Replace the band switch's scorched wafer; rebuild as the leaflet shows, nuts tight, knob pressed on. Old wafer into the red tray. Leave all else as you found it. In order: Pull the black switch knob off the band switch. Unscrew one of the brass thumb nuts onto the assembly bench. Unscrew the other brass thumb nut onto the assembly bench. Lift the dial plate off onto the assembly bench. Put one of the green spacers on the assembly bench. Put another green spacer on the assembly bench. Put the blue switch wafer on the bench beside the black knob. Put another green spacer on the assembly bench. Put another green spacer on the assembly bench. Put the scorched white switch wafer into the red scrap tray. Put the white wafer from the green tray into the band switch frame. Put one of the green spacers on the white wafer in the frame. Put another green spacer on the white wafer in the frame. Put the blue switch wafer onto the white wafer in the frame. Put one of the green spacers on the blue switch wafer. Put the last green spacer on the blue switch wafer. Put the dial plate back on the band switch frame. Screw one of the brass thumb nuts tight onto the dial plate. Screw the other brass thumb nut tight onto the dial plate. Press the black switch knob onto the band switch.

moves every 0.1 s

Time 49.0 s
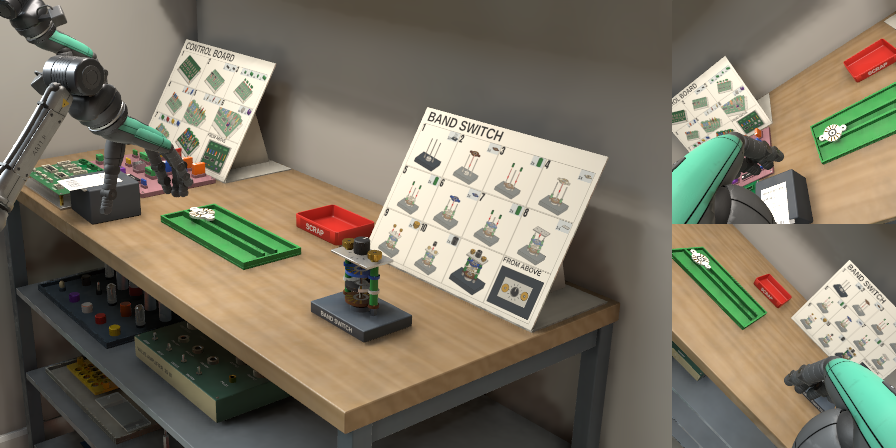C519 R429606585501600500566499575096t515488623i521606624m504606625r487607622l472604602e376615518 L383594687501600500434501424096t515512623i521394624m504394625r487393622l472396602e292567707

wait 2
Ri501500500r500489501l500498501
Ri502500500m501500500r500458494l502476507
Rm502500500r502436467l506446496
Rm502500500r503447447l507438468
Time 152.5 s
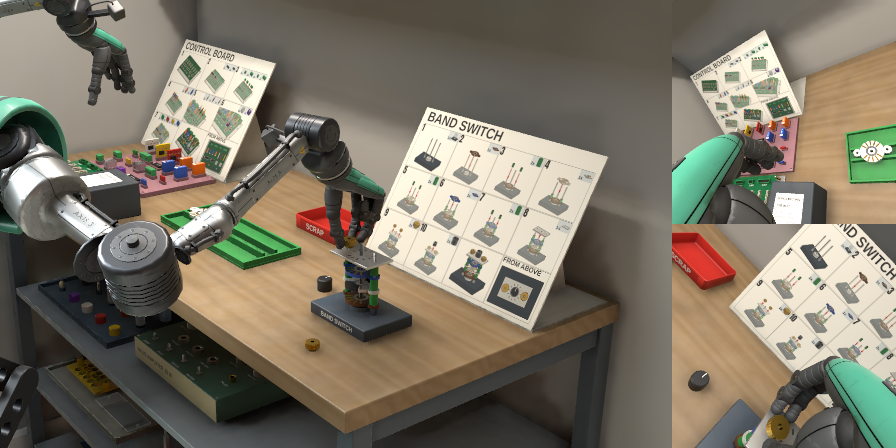C519 R506632612500600499566501575023t516530624i524566625m506568624r490541557l478540552e438614536 L394594702500600501461501408096t515512623i521394624m504394625r487393622l472396602e302567693

R500500502500560500500i500496500m501497501r500500509e506495505
R500500501500558500500m501496501l501499506
R501500501500539499500t499500500i500496500m500495500r500500503
R501500500499513500500t500502499i499500500m500499499
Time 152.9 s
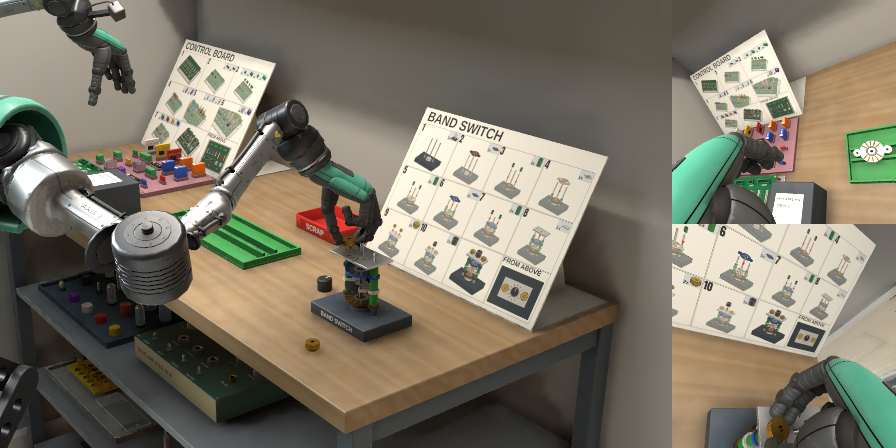C519 R507632613501600500600499509017t515531625i524562625m507564626r490540566l479539559e442612539 L395594702500600501461501408096t515512623i521394624m504394625r487393622l472396602e302567693

R500500499499482501500t501510497i499497499m499497498r500500498l500500499
R499500499500457501500t502518494i499495498m499495497r500500497l501500497
R499500498500444500500t502519494i499493498m500493497
R501499498501441500500t501517494r500500497
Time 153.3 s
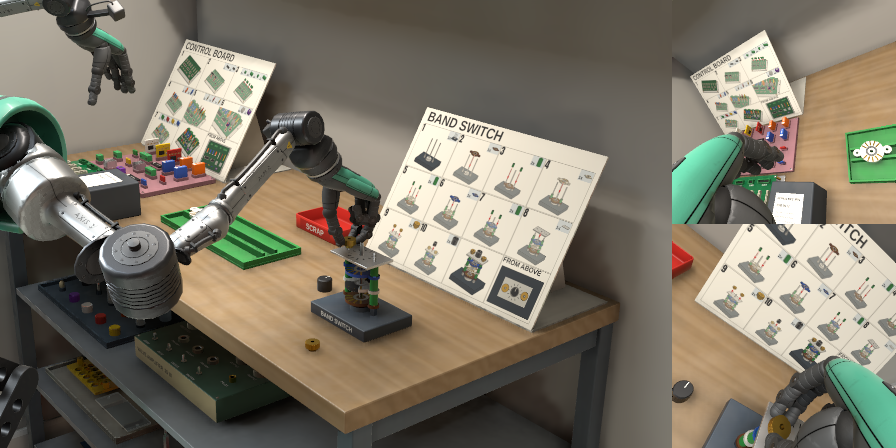C519 R506632613500600499584501555013t516535624i523562625m506564625r490540564l479539557e438616537 L394594702500600501461501408096t515512623i521394624m504394625r487393622l472396602e302567693

R501499499501440500500t500515495i499492497m500492497r500500497l501500497e506498506
R501499499501440500500
R501500499501440500500r500500497
R501500500501441501500i499493498r500500497l500500498
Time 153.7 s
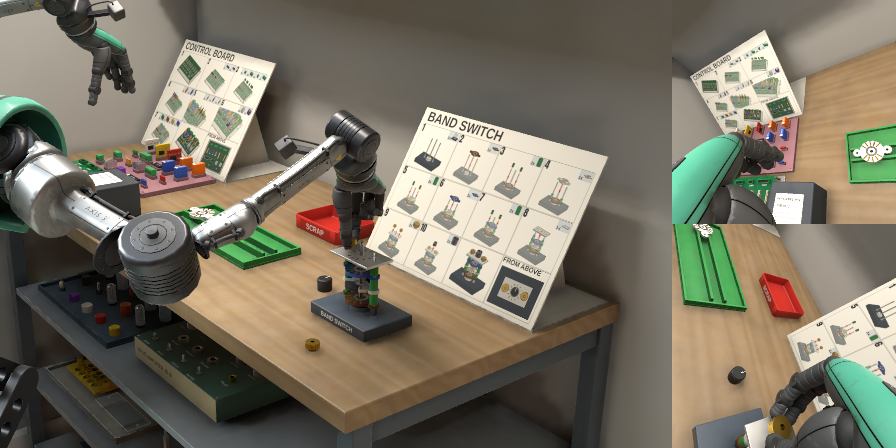C519 R506632612500600499513501599013t516535624i523562624m506564625r490540561l480539554e443613542 L394594702500600501461501408096t515512623i521394624m504394625r487393622l472396602e302567693

R501499500501459500500
R501499500501482500500
Rm500493498r500501498l500501499
hold
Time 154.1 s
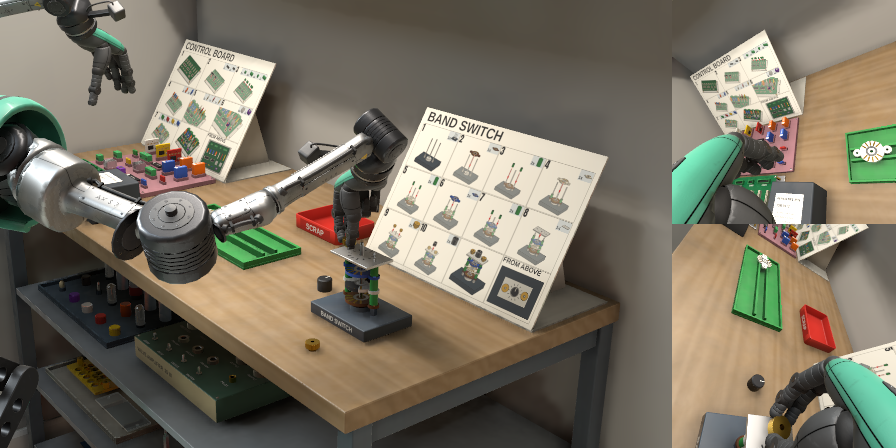C519 R507632612500600500476500597013t516535624i523562625m506564625r491540558l479539553e448608548 L395594702500600501461501408096t515512623i521394624m504394625r487393622l472396602e302567693

hold
R500499500t500515495r499501499l500501499
hold
R500498500
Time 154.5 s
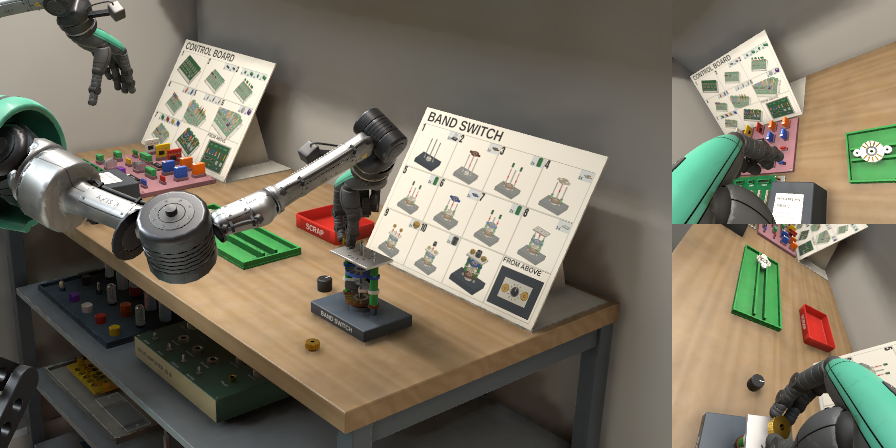C519 R507632612500600500477500597013t515535624i524562625m506564625r490541557l479541552e448608548 L395594702500600501461501408096t515512623i521394624m504394625r487393622l472396602e302567693

R500498500r500501499l500501499
R500498500
hold
hold
R500490500
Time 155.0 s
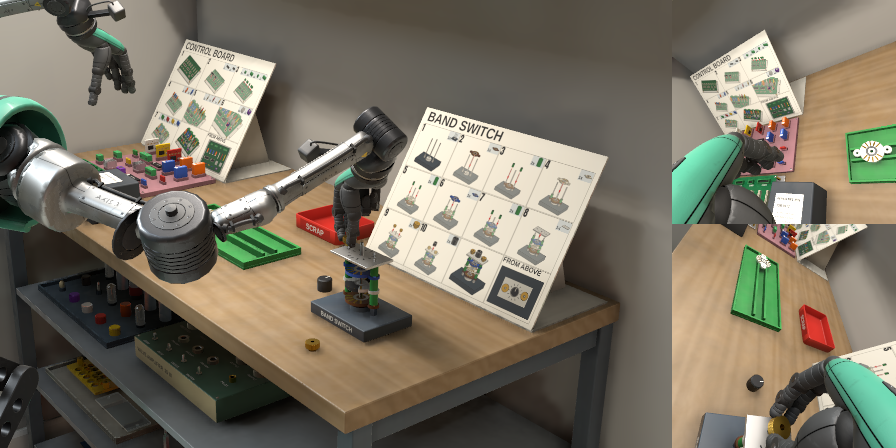C519 R507631612500600500477500597013t515535624i524562625m506564625r490542556l478542551e449608548 L395594702500600501461501408096t515512623i521394624m504394625r487393622l472396602e302567693

R499482500500501500500
R494481496500507500500
R487487490499514500500e488512485
R479496483500522500500e476524474
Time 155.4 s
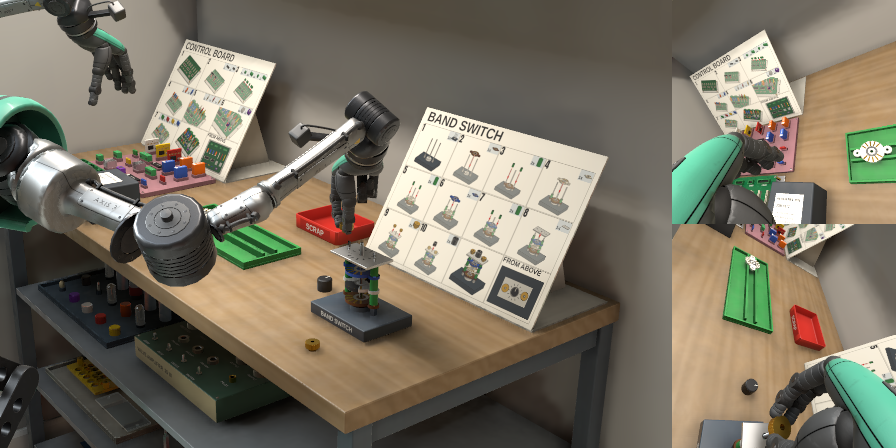C519 R504625611500600500486500599013t515535624i523562625m506564625r490542556l478542551e447610546 L395594702500600501461501408096t515512623i521394624m504394625r487393622l472396602e302567693

R472504479500529500500e466532469
R469508477500533500500e460533469
R469508477500533500500e458528472
R471511479500533500500
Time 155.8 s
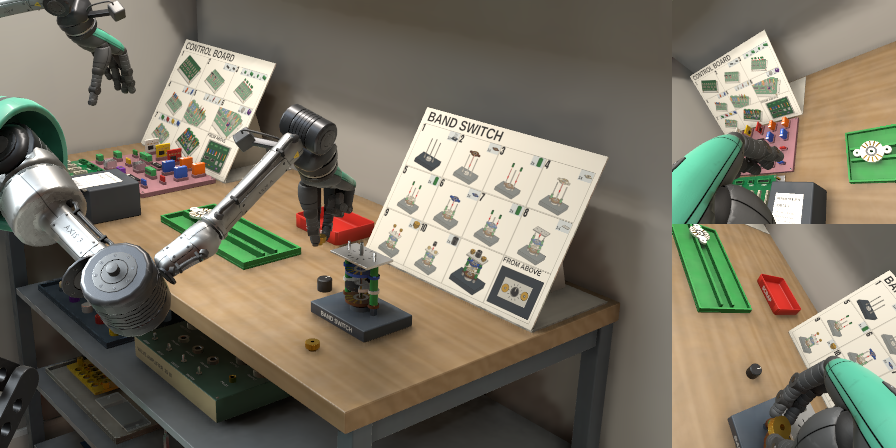C519 R494627602501600500525500597013t515535624i523561625m506564625r490542556l478542551e431623533 L395594702500600501461501408096t515512623i521394624m504394625r487393622l472396602e302567693

R474514481500532500500
R479522485500528501500
R484530488500524501500
R490543493500521501500
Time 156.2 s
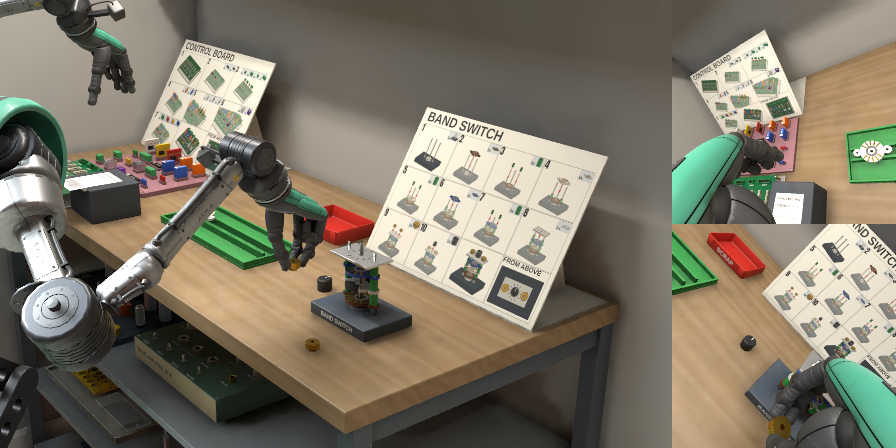C519 R484637594501600500567499574013t515535624i523561625m506564625r490542556l478542551e415631527 L394594702500600501461501408096t515512623i521394624m504394625r487393622l472396602e302567693

R495551497500518501500
R499548500500511500500
R500539500500506500500
R500528500e488504499
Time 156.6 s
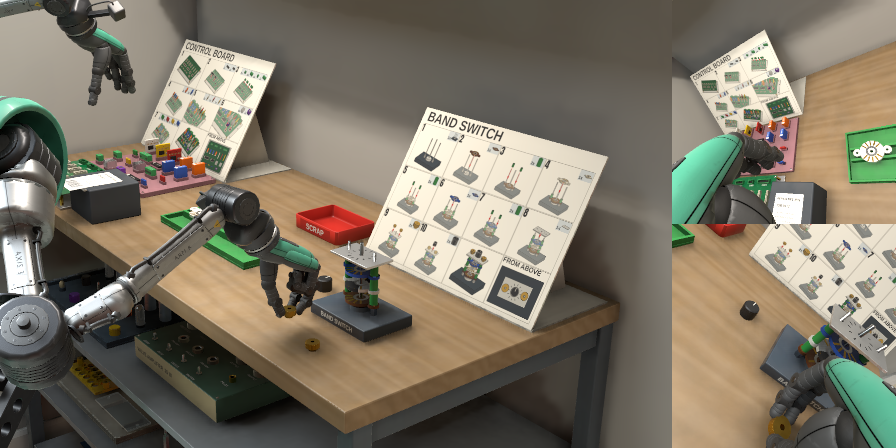C519 R483656594500600500579500561013t515535624i523561625m506564625r490542556l478542551e404636526 L395594702500600501461501408096t515512623i521394624m504394625r487393622l472396602e302567693

R500519500e492501498
R500509500
hold
hold
hold
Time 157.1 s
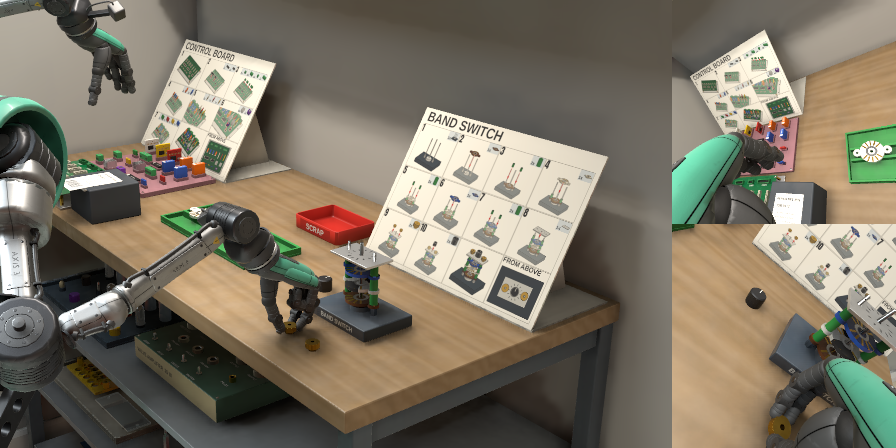C519 R483661594500600500580500560013t515535624i523561625m506564625r490542556l478542551e402636526 L395594702500600501461501408096t515512623i521394624m504394625r487393622l472396602e302567693

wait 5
R500500499
R500501499
hold
R500501500
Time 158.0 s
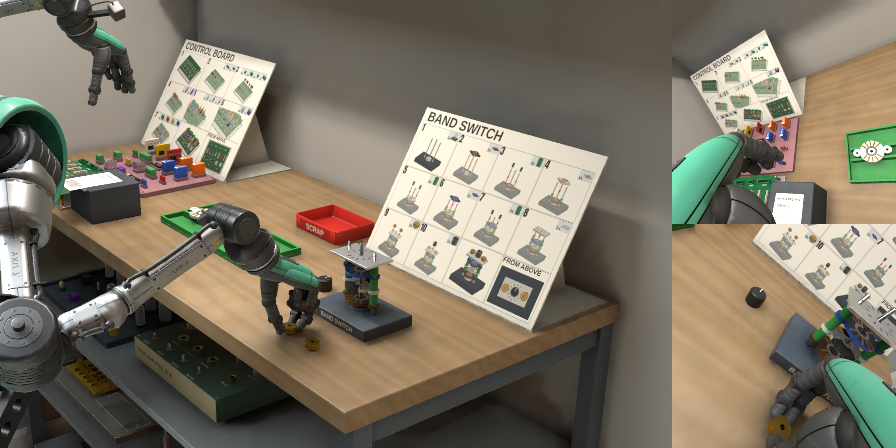C519 R483662593500600500580500561013t515535624i523561625m506564625r490542556l478542551e402636526 L395594702500600501461501408096t515512623i521394624m504394625r487393622l472396602e302567693

R500502500i499492497m500492496r500501500
hold
R499501500
R499502500
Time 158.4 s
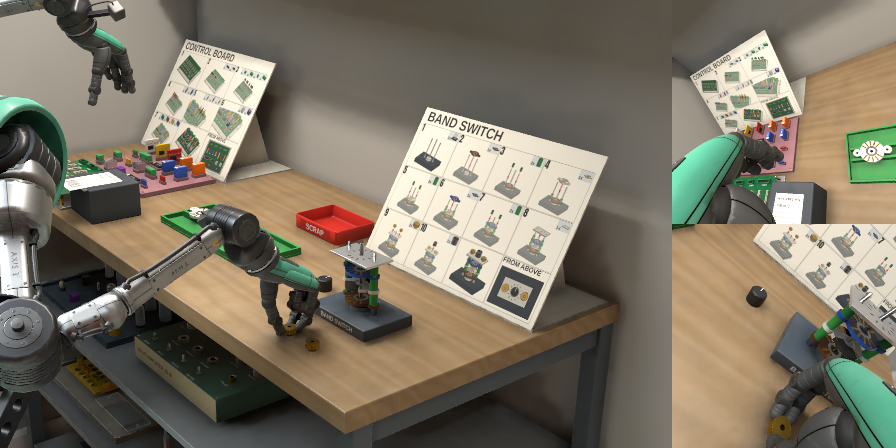C519 R483662593500600500580500561013t515535624i524561624m507564625r490543556l478542551e401637526 L394594702500600501461501408096t515512623i521394624m504394625r487393622l472396602e302567693

R500502500
R500499500
hold
R500500500
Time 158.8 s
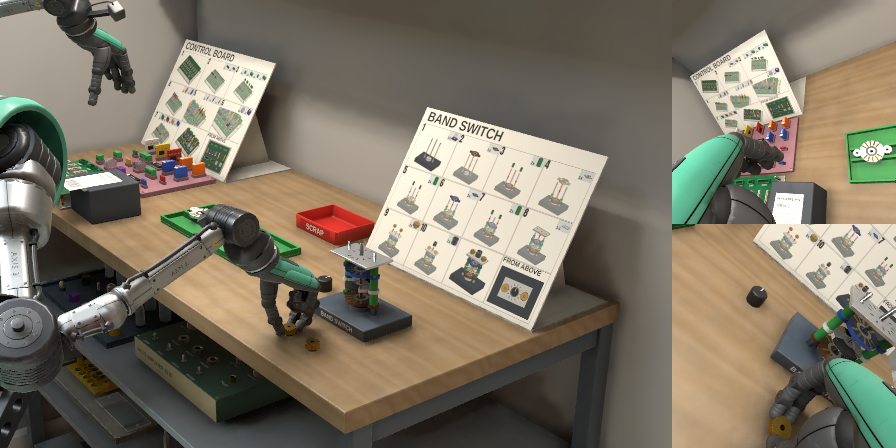C519 R483662593500600500580500561013t515534624i524561624m507564624r490543556l478542551e401637526 L395594702500600501461501408096t515512623i521394624m504394625r487393622l472396602e302567693

hold
hold
Rt502515495i498493498
Rt502511497i499495499m499495499
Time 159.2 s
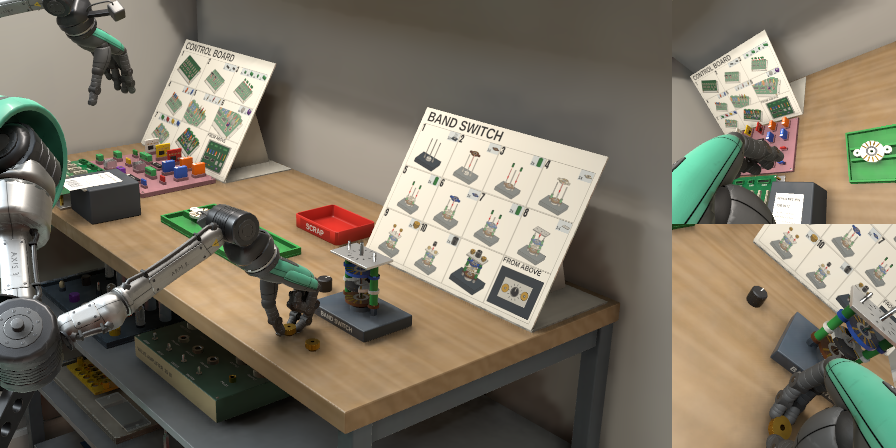C519 R483662593500600500580500561013t515535624i523561624m507564624r490543556l478542551e401637526 L394594702500600501461501408096t515512623i521394624m504394625r487393622l472396602e302567693

Rt500503499i500499499m500498499
Rt500499500i501500500m500501500
Rt500499500i500501500
Rt500498500i500502500m500502500
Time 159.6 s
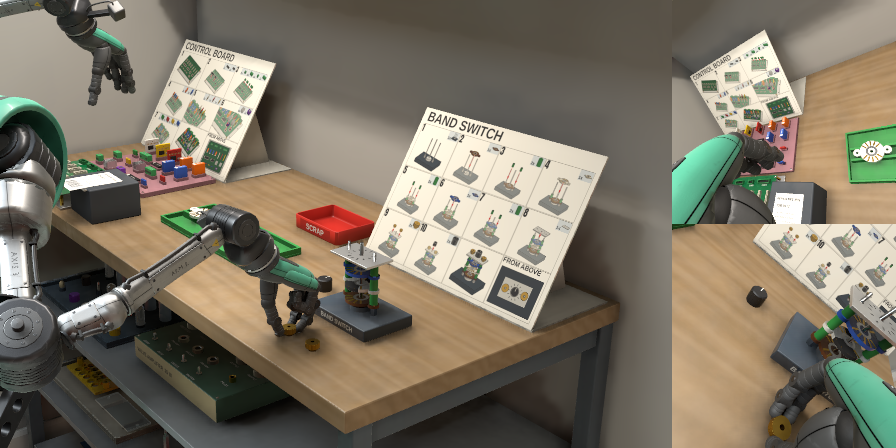C519 R483662593500600500580500561016t515533624i524562625m507565625r490543556l478542551e401637526 L394594702500600501461501408096t515512623i521394624m504394625r487393622l472396602e302567693

Rt500498500i500502500m500503500
Rt500497500i500503500
Rt500496500i500502500r500499502l500499501
R500499500t500496500m500499500r500498504l500499504
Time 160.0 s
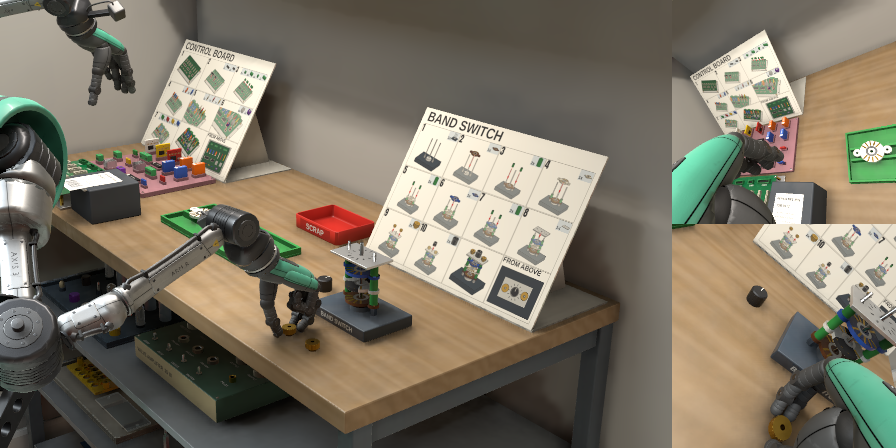C519 R483662593500600500580500561023t515529624i524565625m507568625r490542557l478541551e401637526 L395594702500600501461501408096t515512623i521394624m504394625r487393622l472396602e302567693

Ri500501500r500499503l501498506
R500497500t500495501i500504501m500502501r500499506l500500504
R500489500t501490501i500510501m500508501r500499505l500500502
R500479500t501486500i500515500m500514500r500499505l500500502
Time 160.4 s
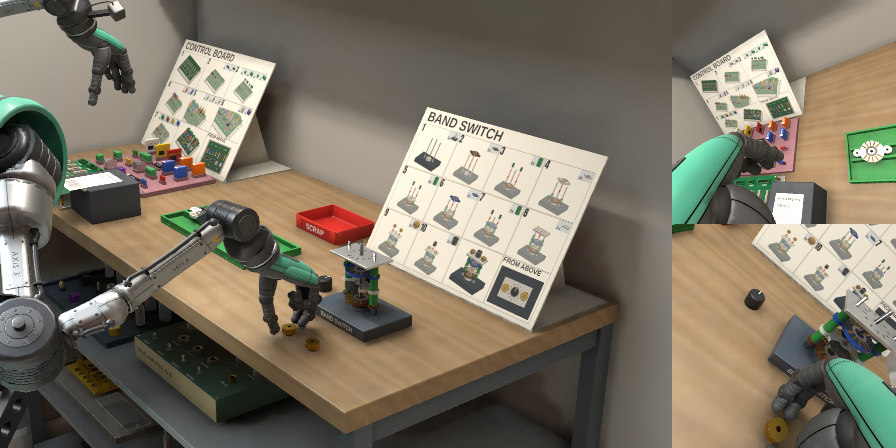C519 R483659593500600500580500560035t515522625i524572625m507572626r490540563l478540556e402636526 L395594702500600501461501408096t515512623i521394624m504394625r487393622l472396602e302567693

R500469500t500483500i500517500m499516500r500499503
R500462501r500500502
R501453501l500500501
R505448502499500500500l500500501
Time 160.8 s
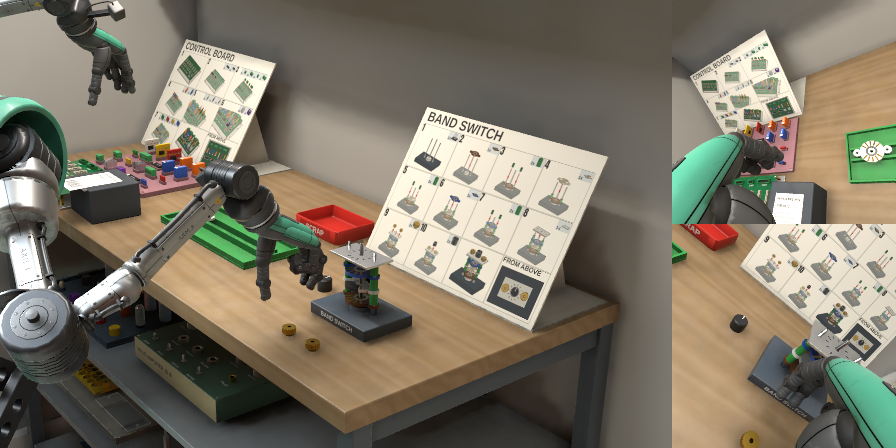C519 R483642594500600500580500560063t515507625i524586625m506586625r490540566l478540558e409633526 L394594702500600501461501408096t515512623i521394624m504394625r487393622l472396602e302567693

R517451508
R531459515
R543471520l501499501e547473515
R548482523e543471518
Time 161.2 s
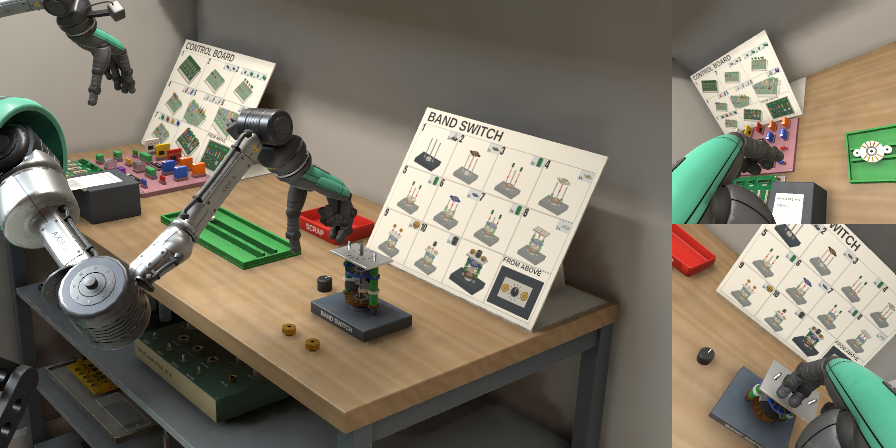C519 R497627600499600500580501560064t515507625i524586625m506586625r490540566l479539559e427624531 L395594702500600501461501408096t515512623i521394624m504394625r487393622l472396602e302567693

R546489522500500499500
R539492518
R526500512
R514507506
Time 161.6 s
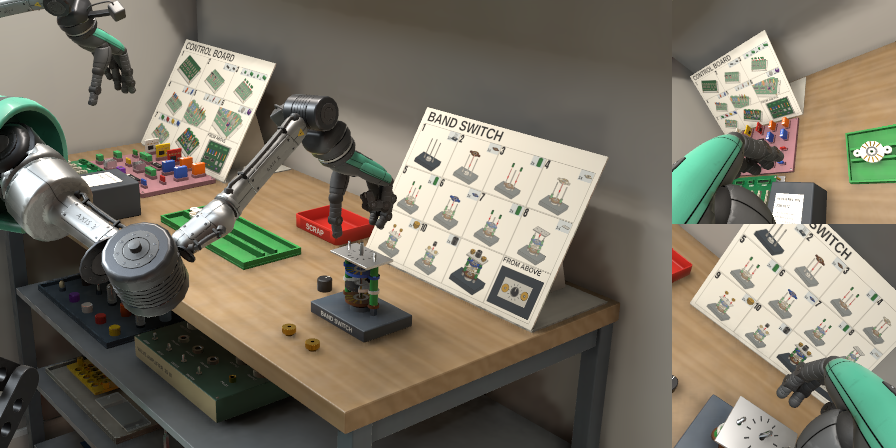C519 R510625607500600500580500561064t515507625i524586625m506586625r490540566l479539559e439616538 L395594702500600501461501408096t515512623i521394624m504394625r487393622l472396602e302567693

R506507502
hold
hold
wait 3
R499501500
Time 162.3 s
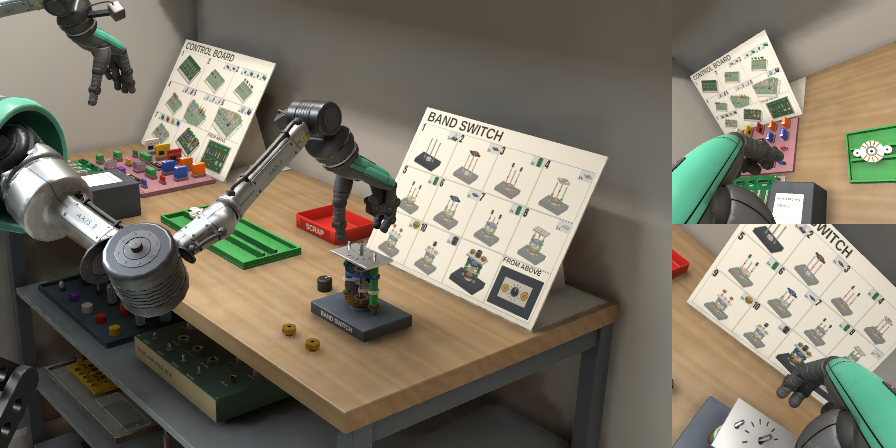C519 R511626607501600500580500560064t515507625i524586625m506586625r490540566l479539559e439616538 L395594702500600501461501408096t515512623i521394624m504394625r487393622l472396602e302567693

hold
hold
R500501499
R499505498
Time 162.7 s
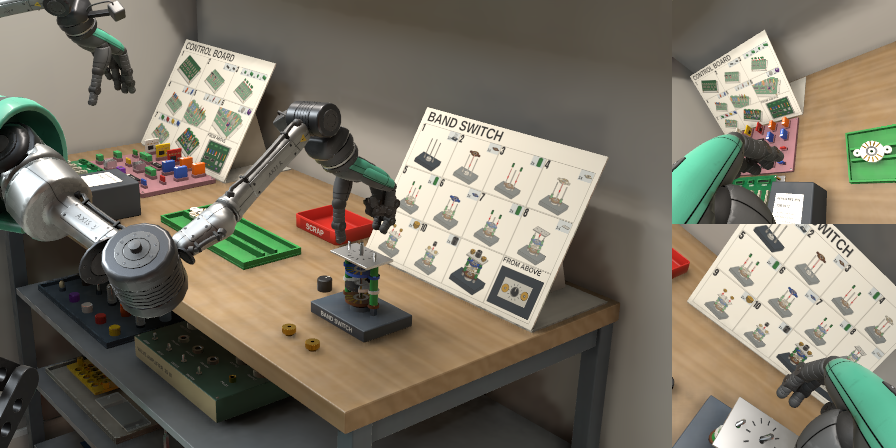C519 R511627607501600500580500560064t515507625i524586625m506586625r490540566l479539559e439616538 L395594702500600501461501408096t515512623i521394624m504394625r487393622l472396602e302567693

R499511497
R499516498
R500517499
R500514500
